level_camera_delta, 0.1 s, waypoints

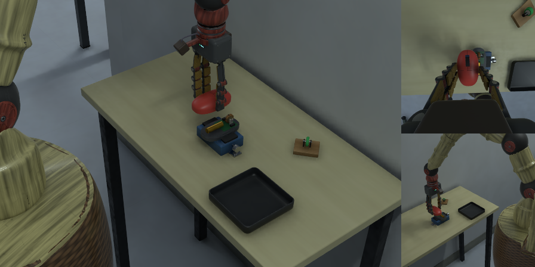R 27 946 1287, 1 100 0, 59 0 -80, 57. Camera 1063, 0 64 77, 100 0 0

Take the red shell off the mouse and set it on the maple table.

R469502543499501501488
